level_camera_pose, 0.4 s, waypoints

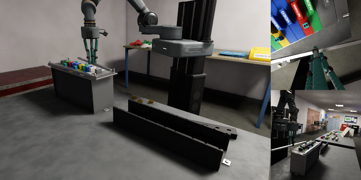R -253 219 1032, 0 100 0, -94 0 34, 22. Base. Camera 408, 1 36 93, 100 -2 0
R437555508500600500406500534022 B500500500

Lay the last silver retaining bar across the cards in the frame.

R436538499501600501404501527000
